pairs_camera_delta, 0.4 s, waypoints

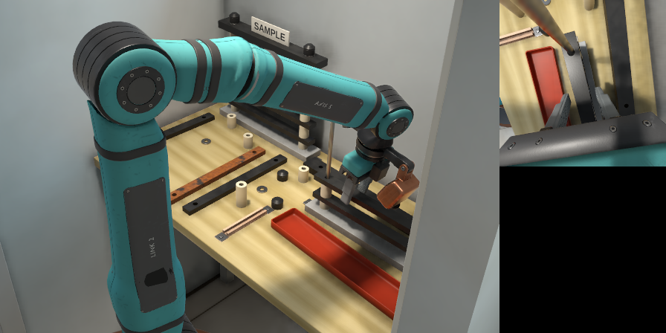R 226 56 1391, -15 71 69, 74 -38 56, 47. Camera 945, 0 -82 -57

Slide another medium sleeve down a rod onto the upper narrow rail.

position x=+3 y=-7 z=-5 rotation rx=-1.6 ry=-0.9 rz=+1.2
